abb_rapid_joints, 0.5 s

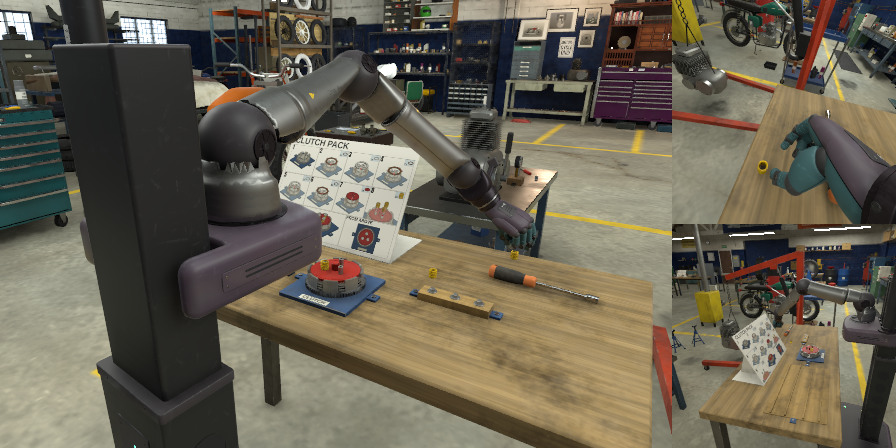R joints -7 77 -34 63 -15 23 117, 733 -218 49, 43 0 -90, -2 -100 0, 19, tips 15 23 124, 15 71 125, 7 43 74, -10 40 66, -22 39 59. Torso joints 797. Base. Camera -376 -541 489, 73 59 -34, 63 -78 0
MoveAbsJ [-7.3,76.8,-34.2,63.3,-15.3,22.8,117.3], vmax, fine, tool0;
g_MoveTo 19.1;
Set_thumb [15.1,22.9,124.0];
Set_index [15.5,70.8,125.1];
Set_middle [6.7,43.2,73.9];
Set_ring [-9.7,40.3,65.8];
Set_little [-21.5,38.9,59.4];
Set_torso [797.0];
Set_base [0.0,0.0,0.0];

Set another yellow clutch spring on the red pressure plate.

MoveAbsJ [-7.5,80.6,-34.4,58.2,-14.7,25.3,118.5], vmax, fine, tool0;
Set_thumb [15.3,22.8,124.0];
Set_index [15.4,70.9,125.0];
Set_middle [6.6,43.3,73.4];
Set_ring [-9.7,40.7,65.7];
Set_little [-21.3,38.9,59.3];
Set_base [-0.1,0.2,0.0];
